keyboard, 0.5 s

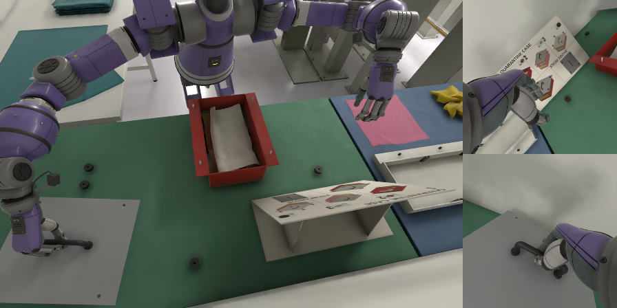R -430 634 120, 15 99 0, 0 0 -100, 0, tips 16 43 123, 21 52 125, 5 46 123, -12 46 121. L 398 491 476, 0 100 0, 10 0 99, 40, tips 15 -19 125, 21 -74 125, 4 -75 125, -12 -75 121. Base. Camera 731, 2 84 54, 100 -2 0

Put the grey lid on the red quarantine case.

R> d19 r79 w18 q4
